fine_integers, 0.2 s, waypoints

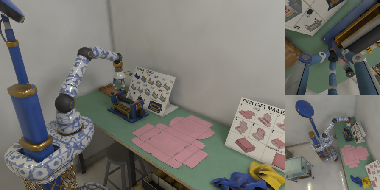R 626 37 152, 0 -1 -100, -100 -8 0, 19, tips 0 -16 146, 15 9 147, -16 10 146. Base. Camera -745 -1068 915, 75 50 -43, 53 -85 -6
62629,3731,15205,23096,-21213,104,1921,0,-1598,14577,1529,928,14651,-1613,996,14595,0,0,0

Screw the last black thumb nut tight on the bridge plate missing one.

62667,3674,15328,23462,-20807,105,410,50,-966,14278,486,338,14143,-663,496,14145,-2,2,1
